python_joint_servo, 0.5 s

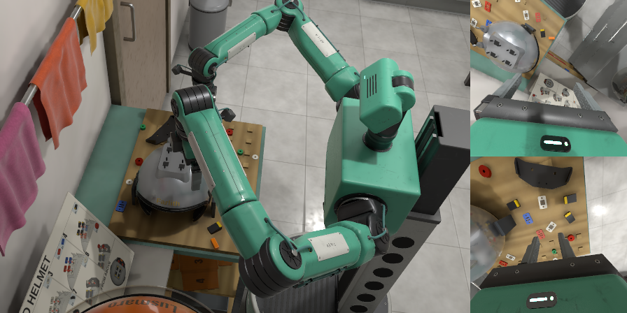R joints 114 45 -109 104 -74 85 -120, 569 -222 177, -1 0 -100, -7 -100 0, 40. L joints 133 40 -101 95 -56 105 -99, 522 210 414, 0 0 -100, -42 91 0, 110. Torso joints 503. Base. Camera 388 966 1350, 3 -66 -75, -98 -15 10
right.servo_j([1.983, 0.779, -1.895, 1.817, -1.285, 1.480, -2.092])
right.gripper.move(0.040)
left.servo_j([2.324, 0.703, -1.755, 1.651, -0.978, 1.833, -1.730])
left.gripper.move(0.110)
torso.move(0.503)
base.move(0.000, 0.000, 0.000)

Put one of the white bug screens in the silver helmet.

right.servo_j([1.804, 0.685, -1.939, 1.634, -1.393, 1.344, -2.151])
left.servo_j([2.403, 0.819, -1.770, 1.808, -0.922, 1.843, -1.477])
